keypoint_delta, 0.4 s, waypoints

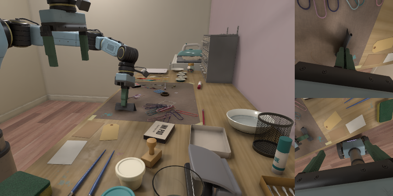R -216 63 523, 0 100 0, -37 0 -93, 110. L -104 278 734, -9 95 -31, -24 -32 -92, 3. Camera 312, -1 33 94, 100 2 0

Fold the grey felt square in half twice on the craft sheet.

R500500500 L511525542481435419477447402
